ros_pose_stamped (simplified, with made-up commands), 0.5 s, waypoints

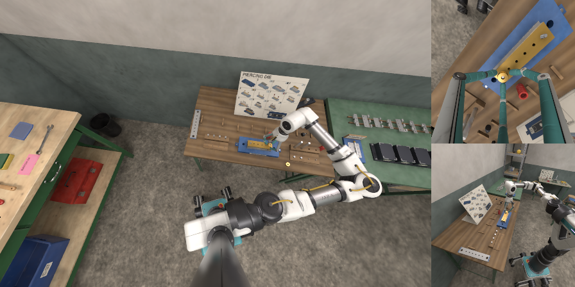R 371 -450 72, 0 0 -100, 98 -18 0, 33, tips 0 -22 199, 20 12 200, -20 11 200. Base. Camera 134 -26 938, 36 -9 -93, -26 -97 -1
pose: {position: {x: 0.3714, y: -0.4505, z: 0.0717}, orientation: {x: 0.769, y: 0.639, z: 0.000, w: 0.002}}
gripper: {position: 0.0326}
thumb: {thumb_x: 0.0000, thumb_y: -0.0222, thumb_z: 0.1991}
index: {index_x: 0.0198, index_y: 0.0118, index_z: 0.1998}
middle: {middle_x: -0.0198, middle_y: 0.0112, middle_z: 0.1996}
base: {forward: 0.0000, left: 0.0000, turn_left: 0.000}

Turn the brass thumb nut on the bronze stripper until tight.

pose: {position: {x: 0.3713, y: -0.4504, z: 0.0716}, orientation: {x: 0.757, y: 0.654, z: -0.001, w: 0.001}}
gripper: {position: 0.0086}
thumb: {thumb_x: 0.0000, thumb_y: -0.0182, thumb_z: 0.2001}
index: {index_x: 0.0131, index_y: 0.0077, index_z: 0.2000}
middle: {middle_x: -0.0115, middle_y: 0.0066, middle_z: 0.1996}
base: {forward: 0.0000, left: -0.0001, turn_left: 0.000}
